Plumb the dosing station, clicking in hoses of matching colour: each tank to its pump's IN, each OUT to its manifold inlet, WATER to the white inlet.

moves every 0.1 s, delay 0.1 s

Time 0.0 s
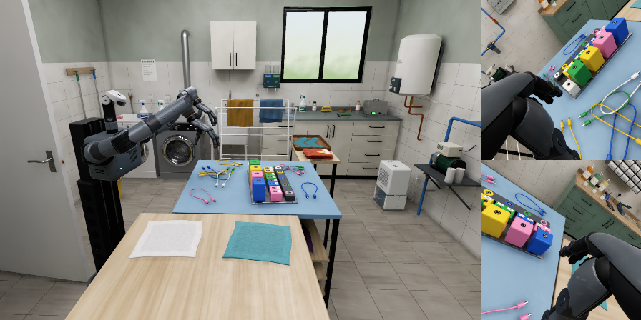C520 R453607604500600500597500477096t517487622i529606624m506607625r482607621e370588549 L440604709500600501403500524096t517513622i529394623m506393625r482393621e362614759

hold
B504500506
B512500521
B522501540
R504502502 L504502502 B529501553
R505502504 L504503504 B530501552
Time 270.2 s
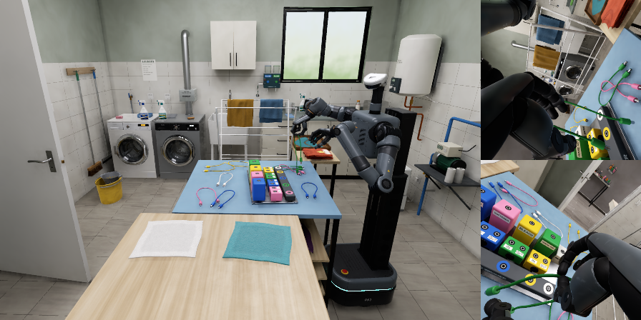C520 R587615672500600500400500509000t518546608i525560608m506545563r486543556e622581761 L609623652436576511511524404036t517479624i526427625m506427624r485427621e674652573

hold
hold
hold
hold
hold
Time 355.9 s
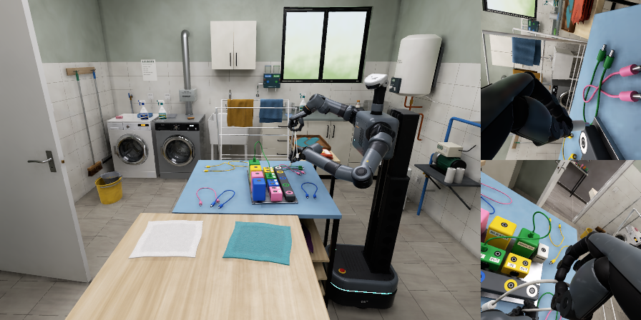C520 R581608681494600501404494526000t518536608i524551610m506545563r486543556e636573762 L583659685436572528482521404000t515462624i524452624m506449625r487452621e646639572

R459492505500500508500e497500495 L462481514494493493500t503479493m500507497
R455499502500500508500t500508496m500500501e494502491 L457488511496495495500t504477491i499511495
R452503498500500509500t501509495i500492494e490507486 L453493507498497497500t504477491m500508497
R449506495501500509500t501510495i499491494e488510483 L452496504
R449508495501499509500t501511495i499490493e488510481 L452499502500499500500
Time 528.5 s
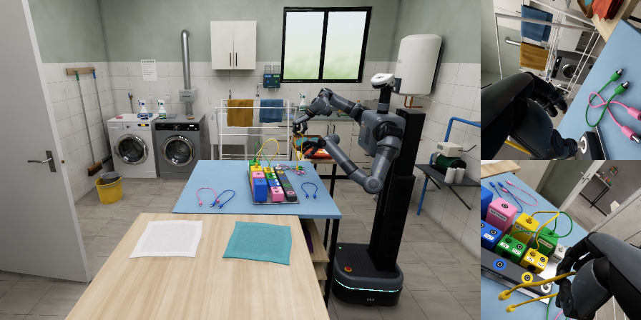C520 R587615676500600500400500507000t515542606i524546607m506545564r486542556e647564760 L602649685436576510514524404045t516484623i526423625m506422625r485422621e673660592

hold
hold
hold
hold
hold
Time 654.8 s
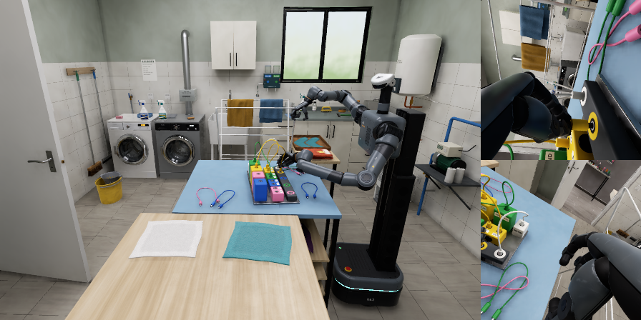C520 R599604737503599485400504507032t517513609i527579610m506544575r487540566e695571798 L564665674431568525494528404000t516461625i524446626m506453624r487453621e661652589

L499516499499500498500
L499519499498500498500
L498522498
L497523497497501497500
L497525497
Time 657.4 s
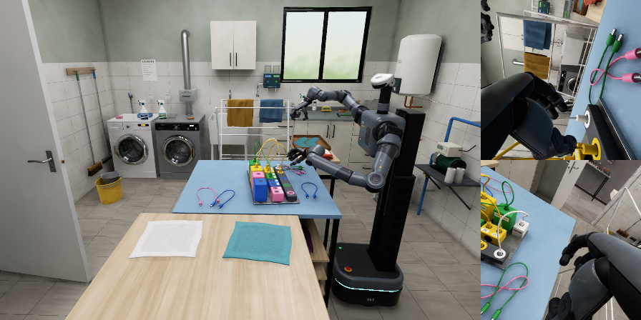C520 R599604737503599485400504507032t517513609i527579610m506544575r487540566e695571798 L582656674432569525493528404036t517480624i526427624m506427624r485427621e669651580

R500500499 L524467491500501499500
L515464483499501498500
L507461475499501498500
L501459467499502497500
L496458462499502497500
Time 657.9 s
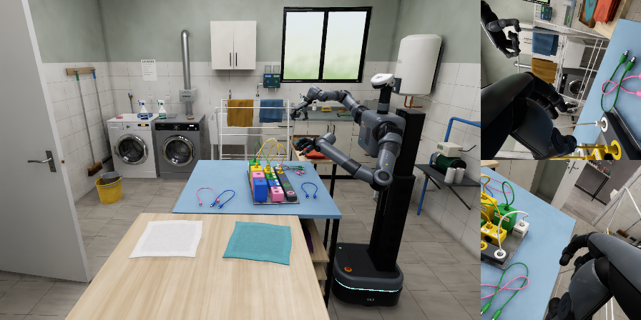C520 R599604737503599485400504507032t517513609i527579610m506544575r487540566e694571798 L592637665434571525493527404036t517480624i526427624m506427624r485427621e672644571

L493458460499501497500
L492459460498501497500
R500500501 L491461462498502497500
L491464465
L493471472499501498500
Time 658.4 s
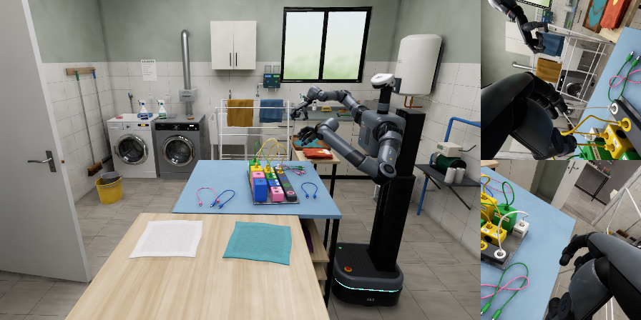C520 R599604737503599485400504507032t517513609i527579610m506544575r487540566e694571798 L588615643439575525491525404036t517480624i526427624m506427624r485427621e669632564

L495481481
L497490490
hold
hold
hold
B500500503
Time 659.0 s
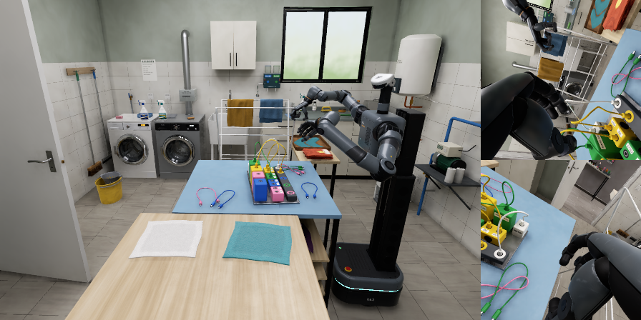C520 R599604737503599485400504507032t517513609i527579610m506544575r487540566e695571798 L586608636440576525491524403036t517480624i526427624m506427624r485427621e667627562

B500500512
B501500525
B502500539
R499500497 L500501497 B502500550
B502500559
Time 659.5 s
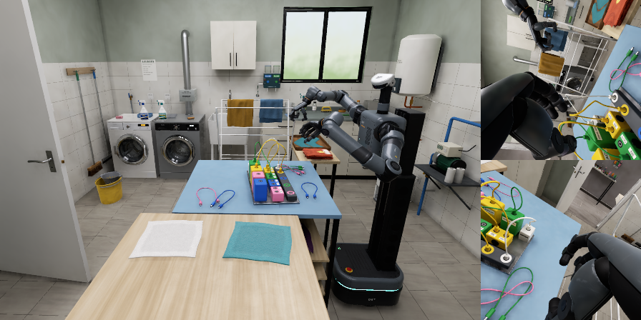C520 R595604729504599485400504501032t517513609i527579610m506544575r487540566e686571796 L589608628439576521497524403036t517480624i526427624m506427624r485427621e674627559

L501500498 B502500565
R501499500500499500500 B503500571
B503500575
R500500500 B503500578
L500500499 B503500577
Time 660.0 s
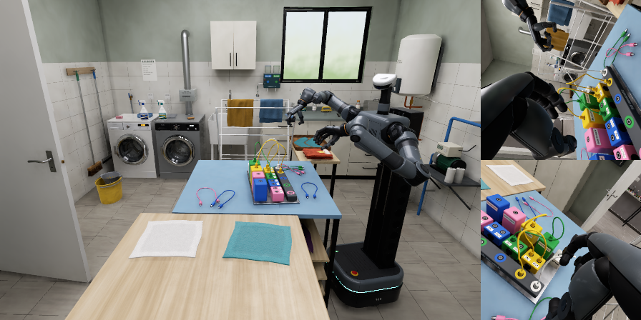C520 R584604695507599487403504475032t517513609i527579610m506544575r487540566e656571783 L604608595435576505521524405036t517480624i526427624m506427624r485427621e703627550

B503500574
B502500569
B502500563
B502500554
B502500543
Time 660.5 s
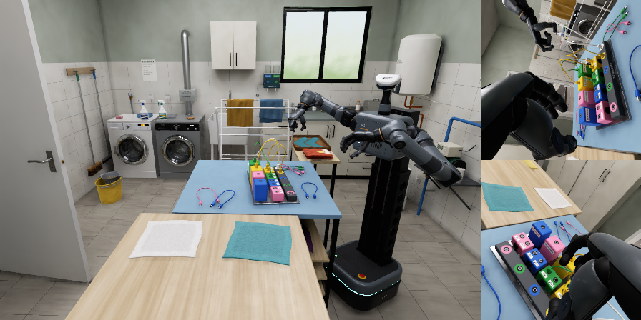C520 R582604656511599490414504450032t517513609i527579610m506544575r487540566e628571760 L628608565436576487546524415036t517480624i526427624m506427624r485427621e736627549

L499500501 B501500530
R499500502 L498500502 B501500518
B501500508
R500500503500501500500 L499499502 B504500508
B509500517
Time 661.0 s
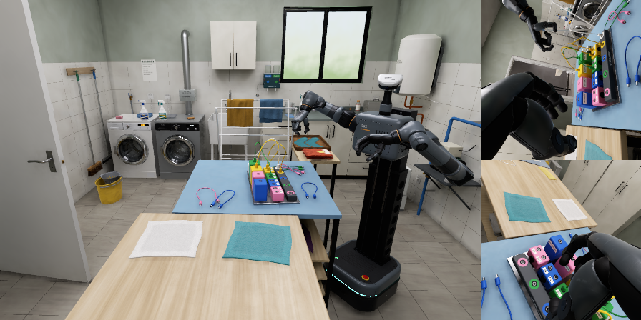C520 R584604641512599491419504441032t517513609i527579610m506544575r487540566e619571750 L639608556438576481555524420036t517480624i526427624m506427624r485427621e748627551

R499500498 B515500532
L499502496 B520501545
R499501495 L500502495 B525501556
B530502563
R501500499 B533502570
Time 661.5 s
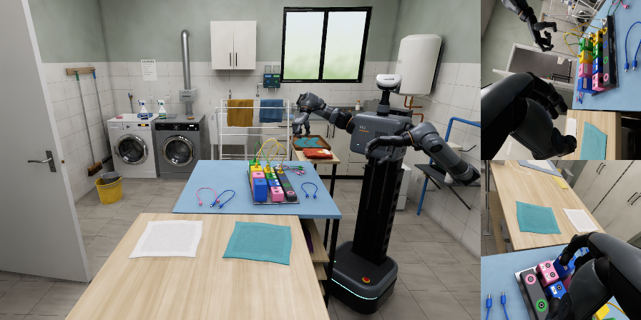C520 R582604620513599492427504432032t517513609i527579610m506544575r487540566e603571731 L647608542441576473564524427036t517480624i526427624m506427624r485427621e756627550

L501500500 B535503575
R500500499500499500500 B536503577
B537503577
B536503575
B534503571
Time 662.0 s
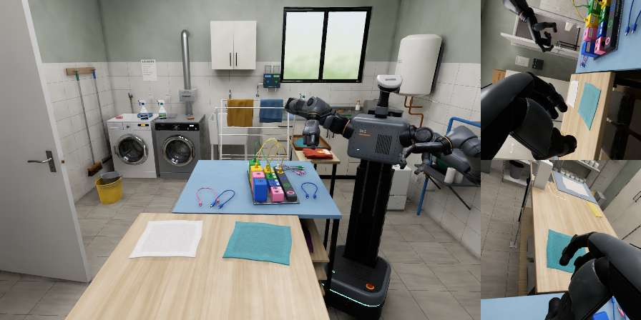C520 R587604576514599496446504416032t517513609i527579610m506544575r487540566e578571684 L669608517449576459580524445036t517480624i526427624m506427624r485427621e775627552

B531503565
B528502556
L500499502 B524502547
B519501537
B513501526
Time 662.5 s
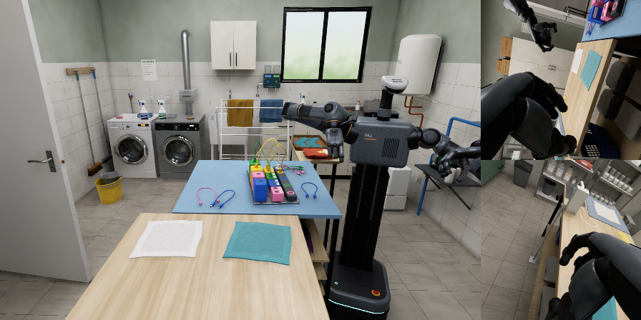C520 R604604531515599500471504404032t517513609i527579610m506544575r487540566e567571639 L700608496462576448592524469036t517480624i526427624m506427624r485427621e790627557

R499499503 L499499502 B507501514
R499499504500501500500 L498498503
R499499504
hold
hold
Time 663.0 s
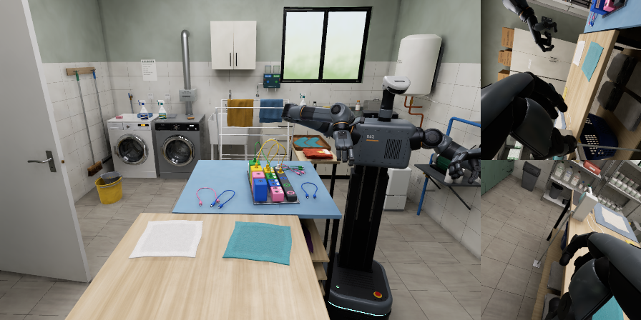C520 R608604524515599501475504403032t517513609i527579610m506544575r487540566e566571629 L705608493465576446593524473036t517480624i526427624m506427624r485427621e793627558

hold
R495502503500501501500t500501499i500499499 B500500500
R487504510501503501500t500501500i500499500
R475507518501505502500t500504499i500496499m500500499
R466510524501507503500t500502499i500498499m500499500
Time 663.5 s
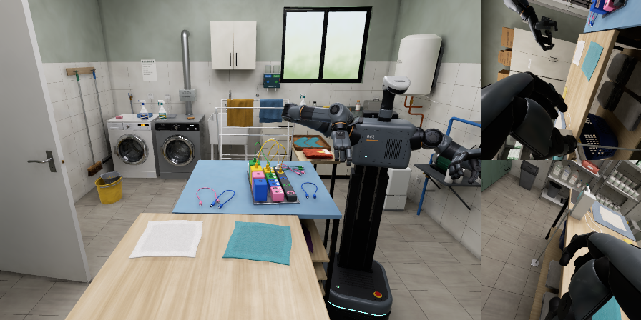C520 R606605526514599501473505404031t517514608i527578609m506544575r487540566e566571632 L705608493465576446593524473036t517480624i526427624m506427624r485427621e793627559

R461511528502509503500t500503499i500497499m500500499
R459512529502510503500t500501500i500499500m500500501
R459513528502509503500
R459513529502509504500
R458512529502509504500
